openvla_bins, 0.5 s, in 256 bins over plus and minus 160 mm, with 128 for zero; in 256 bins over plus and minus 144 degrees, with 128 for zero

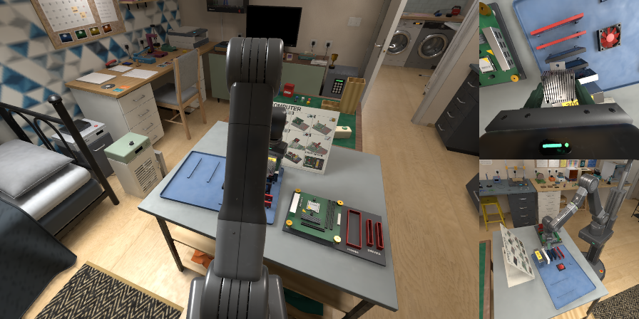R 125 23 905, -1 75 66, -88 -32 35, 57. Base. Camera 744, 0 -76 -65

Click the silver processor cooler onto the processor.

213 185 88 128 126 126 110 128 128 128
